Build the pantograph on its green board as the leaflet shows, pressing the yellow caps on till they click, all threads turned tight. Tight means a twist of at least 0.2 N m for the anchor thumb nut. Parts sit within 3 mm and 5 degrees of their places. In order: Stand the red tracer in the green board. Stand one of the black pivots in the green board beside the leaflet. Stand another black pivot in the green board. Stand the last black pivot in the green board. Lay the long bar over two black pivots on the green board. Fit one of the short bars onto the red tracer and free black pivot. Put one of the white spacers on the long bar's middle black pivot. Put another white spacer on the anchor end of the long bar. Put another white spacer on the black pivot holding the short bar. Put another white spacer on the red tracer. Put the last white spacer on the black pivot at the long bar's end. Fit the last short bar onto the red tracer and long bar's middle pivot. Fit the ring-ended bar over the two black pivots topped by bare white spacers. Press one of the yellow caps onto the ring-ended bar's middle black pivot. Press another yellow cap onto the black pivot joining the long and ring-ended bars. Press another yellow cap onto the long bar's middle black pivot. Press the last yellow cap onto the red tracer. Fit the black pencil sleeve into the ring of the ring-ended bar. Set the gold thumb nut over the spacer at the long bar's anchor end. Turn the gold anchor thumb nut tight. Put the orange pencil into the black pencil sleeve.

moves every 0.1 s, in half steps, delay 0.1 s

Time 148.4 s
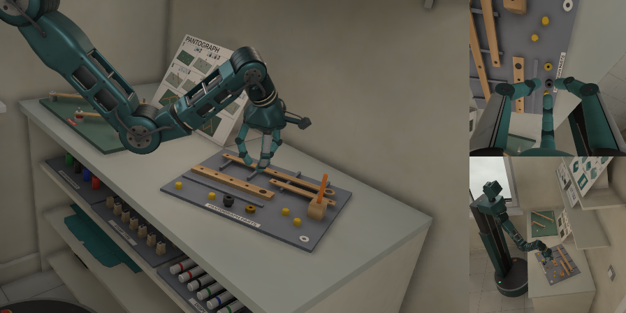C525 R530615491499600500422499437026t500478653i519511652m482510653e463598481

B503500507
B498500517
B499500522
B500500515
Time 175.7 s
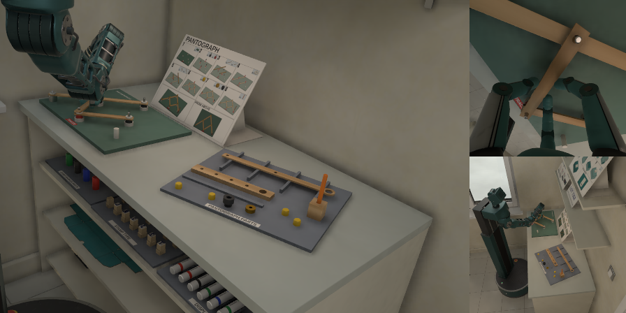C525 R393638619500600500599500486029t500474653i518511652m482511652e410600554

Rt500496500i504502500m496502500
Rt500495499i506504500m494504500
Rt500497499
Rt500499499
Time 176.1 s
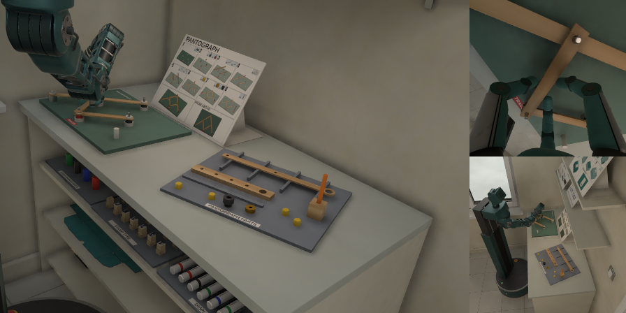C525 R393638619500600500599500486037t500470653i522513652m478513652e410600554

Ri502501501m498501501
R502486497i502501501
R508466496500502500500m499501500
R530458490502510501500
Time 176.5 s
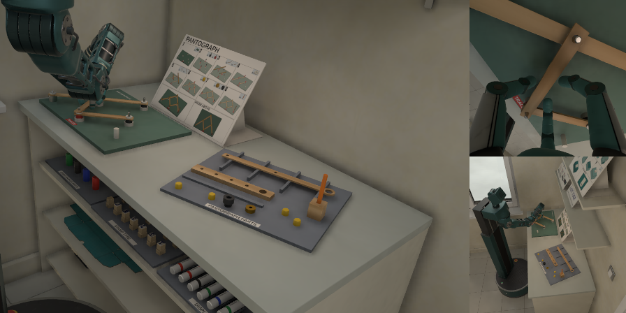C525 R394636619500600500599500486044t500469652i526515653m474515653e410600554

R558462479502522501500
R582476467502532501500
R595488464502534501500
R599498462502536501500
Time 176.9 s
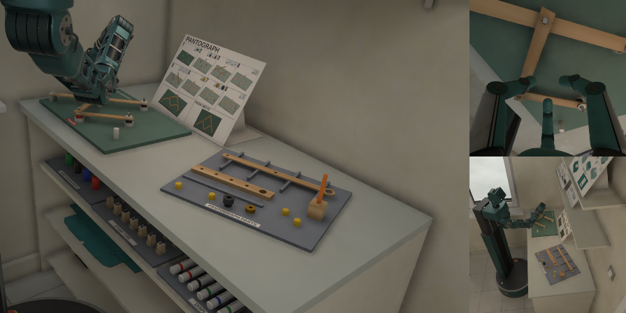C525 R407629614499600502595501468045t500469652i527515653m473515652e418605549

R600504460502536501500
R598506459500536500500
R600506457499538502500
R600506457500536503500
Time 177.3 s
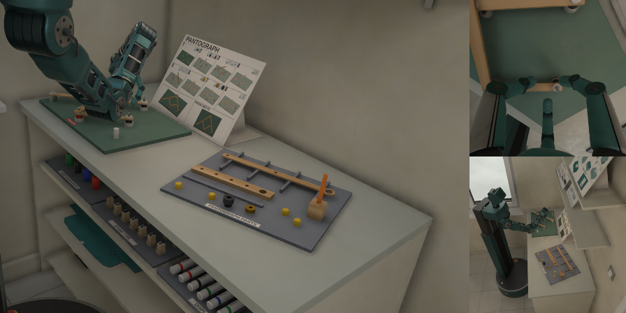C525 R426630606499600503585503447045t500469652i527515653m473515652e426610543

R601506456500536500500
R598504453500536500500
R597502450499536502500
R597498448497534500500
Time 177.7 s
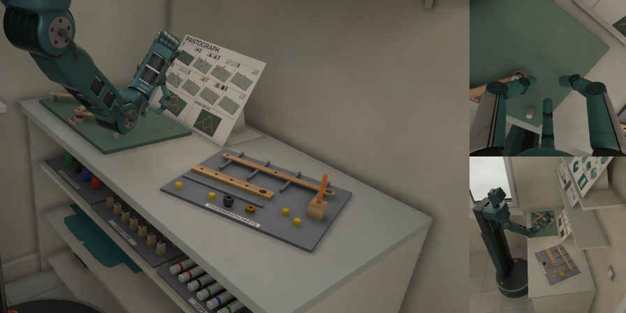C525 R451631595498600504564505423045t500469652i527515653m473515652e438614533

R595496446497534500500
R594494445498534499500
R592494444498534499500
R592492441497532500500
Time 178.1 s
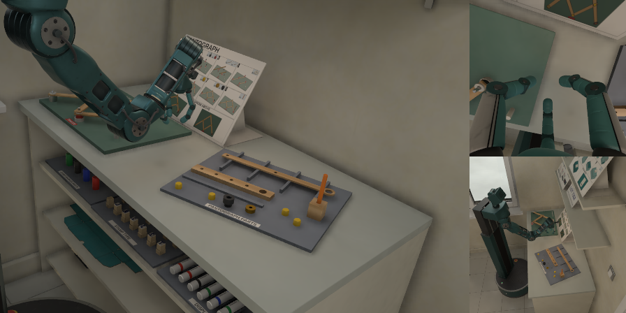C525 R469630585498600503545504411045t500469652i527515653m473515652e445614528

R592490441497534500500
R592490441497534500500
R592488441498534499500
R592490441498534499500
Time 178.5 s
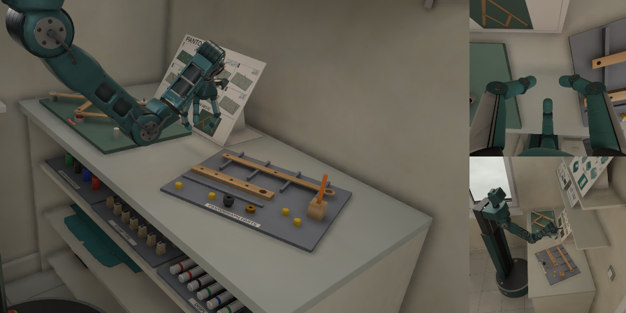C525 R492628570498600502517503402045t500469652i527515653m473515652e456612519

R590492440498532499500
R592492441498532499500
R592492441498534499500
R592496441498534499500
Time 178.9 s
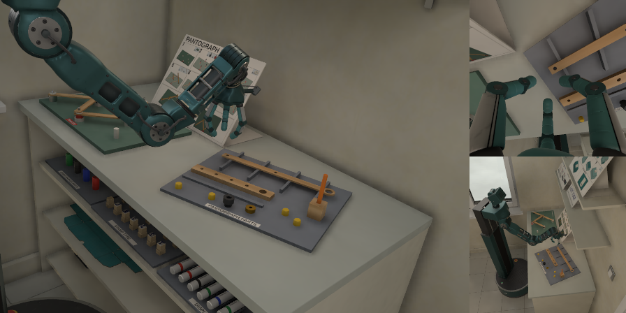C525 R509626559498600502496502400045t500469652i527515653m473515652e463609514

R592498444497534498500
R592502444497534498500
R592508444498532499500
R583518450500528497500
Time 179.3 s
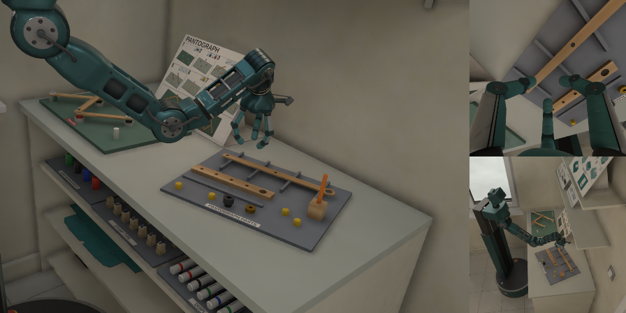C525 R529626546499600500470500405045t500469652i527515653m473515652e472602509

R568526459500524497500
R546528472500518497500
R524526485
R508520496500502497500
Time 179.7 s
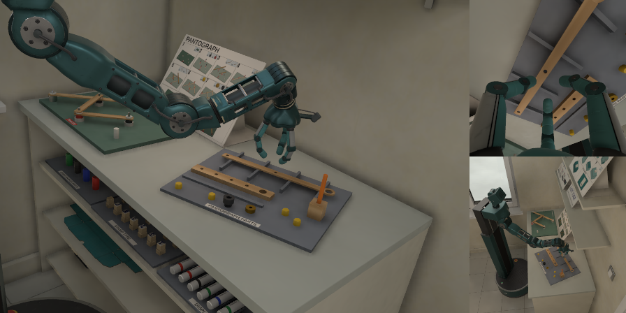C525 R544631537499600500453500412045t500469652i527515653m473515652e477597504

R503512500
R500506500500500500500
hold
R500502500
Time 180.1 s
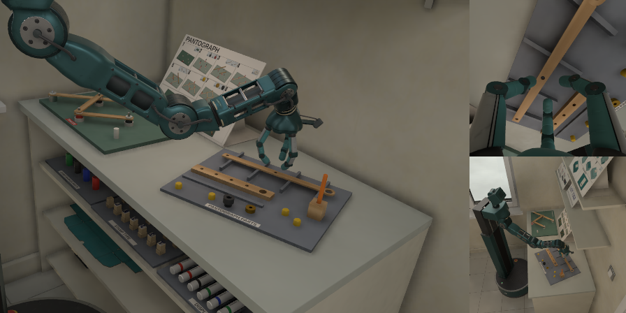C525 R546634536500600500452500412045t500469652i527515653m473515652e477598504

hold
hold
R500514503500502500500
R502530504
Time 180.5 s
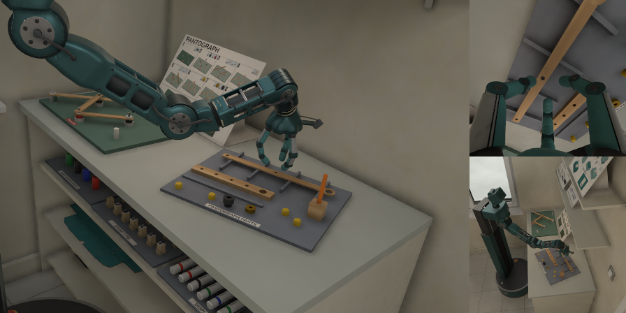C525 R546634536500600500452500412045t500469652i527515653m473515652e477598503

R500536503500502500500
R502532501
R500526500
R500522500
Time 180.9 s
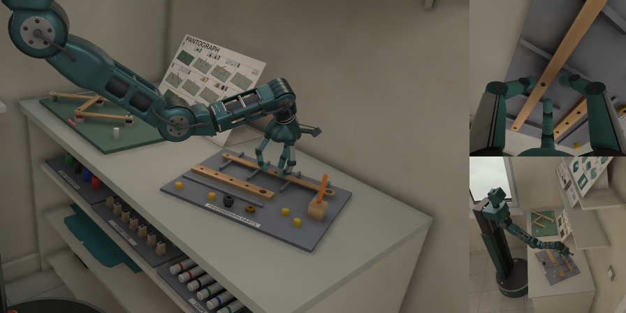C525 R546641537500600500450500413045t500469652i527515653m473515652e476599503

R500514500
hold
hold
Rt500502500i497498500m502499500
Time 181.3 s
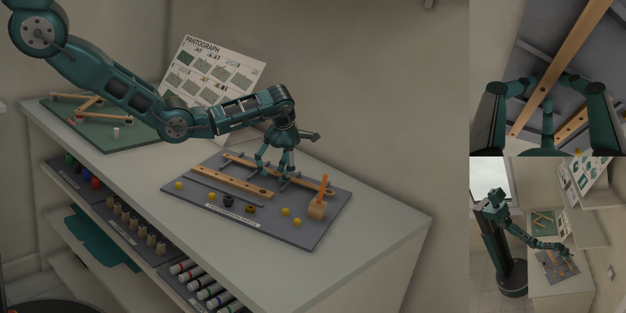C525 R546644537500600500451500413045t500469652i527515653m473515652e475600503

Rt500505500i495497500m504498500
hold
Rt500505500i495497499m504498500
Rt500505500i495497499m504498500
Rt500505500i495497500m504498500
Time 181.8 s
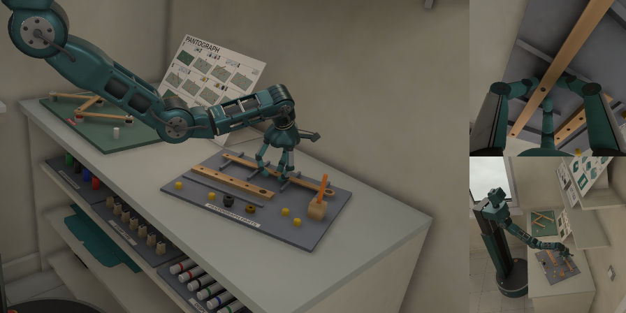C525 R546644537500600500451500413035t500474652i522512653m477513652e475600503

Rt500499500i501500500m504498500
Rm504497500
Rm505497500
Rm505497500
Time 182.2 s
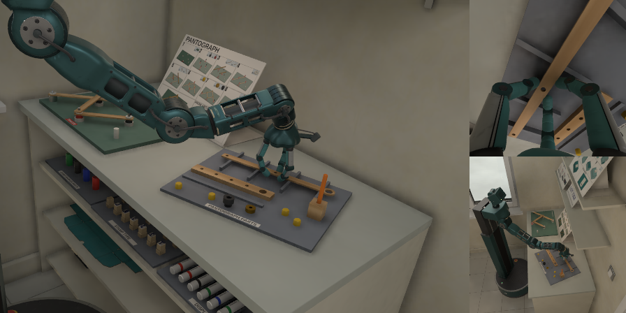C525 R546644537500600500451500413031t500474653i521512653m481511653e475600503

Rm505497500
Rt500504499i497498499m503498498
Rt500506498i494496498m505497497
hold
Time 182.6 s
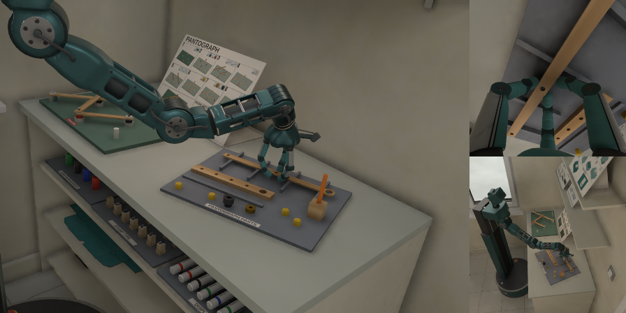C525 R546644537500600500451500413029t500474653i521512652m484509653e475600503

Rt500506498
Ri498498499m504497498
Rm504497498
R500498500m504497498
R500494500
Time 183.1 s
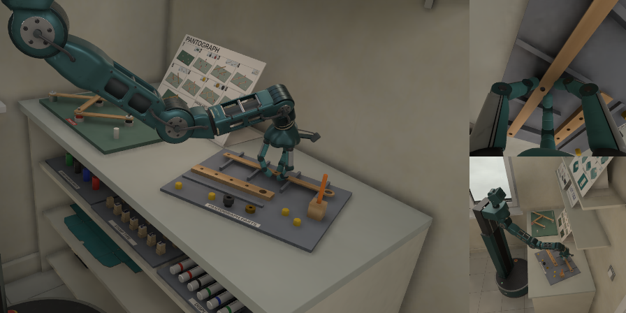C525 R546644537500600500451500413026t500474653i518510651m485509652e475600503

R500484500m503497498e500484500
R500474500i499498499m503496498e500472500
R500464500i499498499m503496498e500462500
R500456500i499498499m503496498e500460500
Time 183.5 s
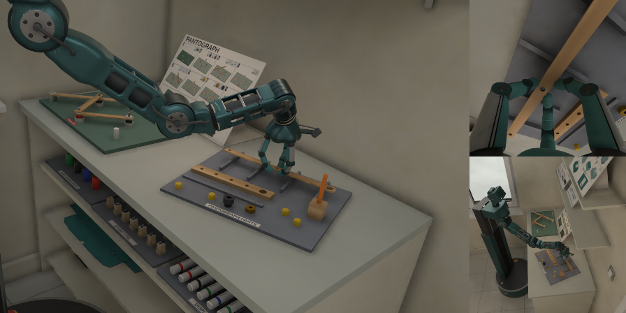C525 R546639537500600500451500413026t500474653i518510651m485509652e475595503

R500446500i499498499m502496498e502456501
R500452500i499497499m502496498e500458500
R500458500i499497500m502496499e500460500
R500462500i499497500m502496499e500462500
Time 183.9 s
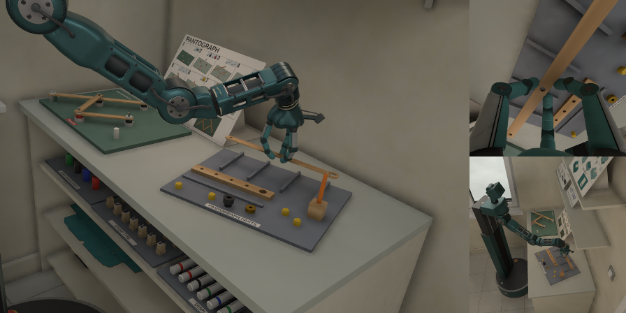C525 R546629537500600500451500413026t500474653i518510651m485509652e476588503

R500462500i499497499m502496499e500462500
R500464500i499497499m502496498e500462500
R500460500i499497499m502495498e500460500
R500460500i500497499m502496498e500460500
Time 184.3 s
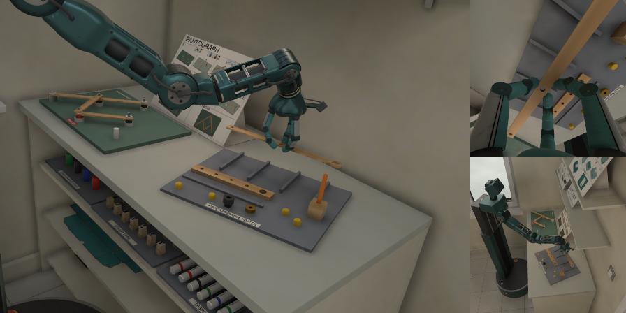C525 R546621537500600500451500413026t500475653i518510651m485509652e476579503

R500458500i500497499m502496499e500460500
R500462500i500497499m502496499e500462500
R500464500i500497500m502496499e500462500
R500462500i500497500m502496499e500462500
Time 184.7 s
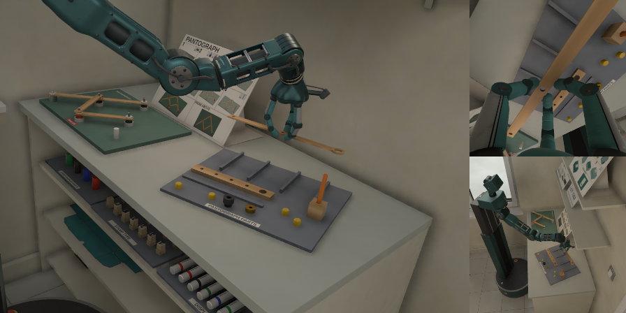C525 R546612537500600500451500413026t500475653i518510651m485509652e476571503

R500462500i500497500m502496499e500462500
R500462500i499496499m502496499e500462500
R500460500i499496499m502496498e500462500
R500462500i500496499m502496498e500462500
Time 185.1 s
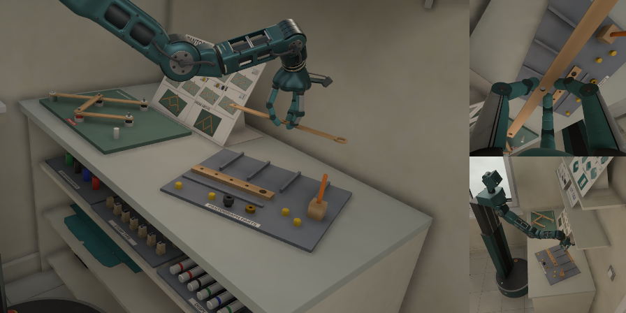C525 R546604537500600500451500413026t500475653i518510652m485509652e476562503

R500464500i500497499m502496498e500462500
R500462500i500497499m502496499e500462500
R498464499i500497499m502496499e500462500
R500468500i500497500m502496499e497462500
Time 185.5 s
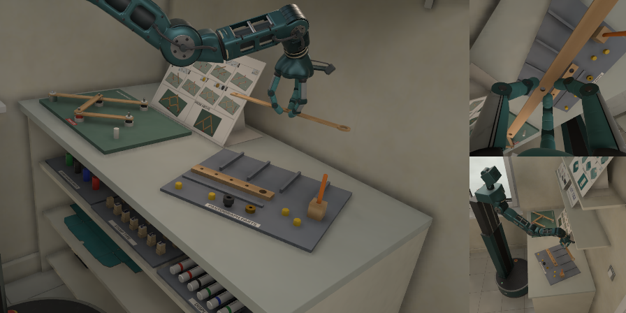C525 R546596537500600500451500413026t500475653i518510651m485509652e476554503

R500476500i500497500m502496499e497468500
R499488502i500497500m502496499e497482500
Ri500496499m502496498
R500500500i500496499m502496498
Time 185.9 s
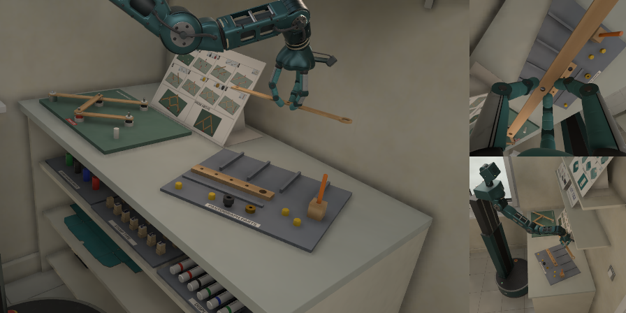C525 R546592537500600500451500413026t500475653i518510652m485509652e475547503

Ri500496499m502496498
Ri500497500m502496499
Ri500497500m502496499
R494488501500498500500t500506498i500497500m502496499
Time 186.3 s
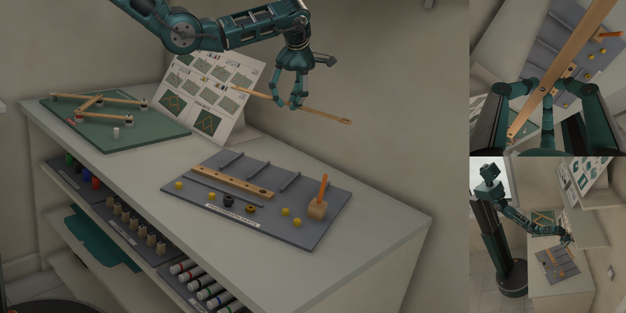C525 R546592537500600500451500413026t500475653i518510652m485509652e475548503

R486470505500494500500i500496499m502496499
R470466510501486498500i500496499m502496499
R450478517501476498500i500496499m502496498
R436496522501468498500i500497499m502496498
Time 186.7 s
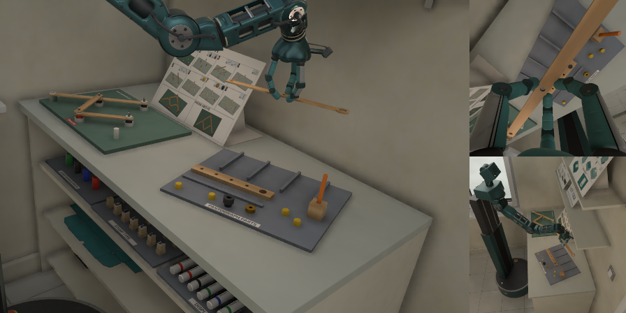C525 R542587538501600501457501410026t500475653i518510652m485509652e474549504

R431510526503464500500i500497499m502496498
R431520526503462500500i500497500m502496499
R431524526501462498500i500497500m502496499
R432528527502464497500i500497500m502496499
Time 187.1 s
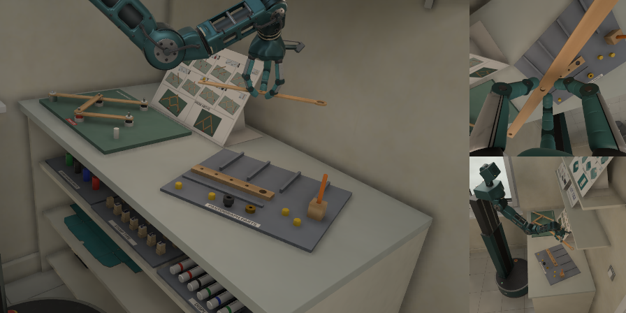C525 R527589544502600503484503401026t500475653i518510652m485509652e467557504

R434530528504464498500i500496499m502496498
R437532528501462498500i500496499m502496498
R438532526501462498500i500496499m502496499
R440534527501464498500i500497499m502496499
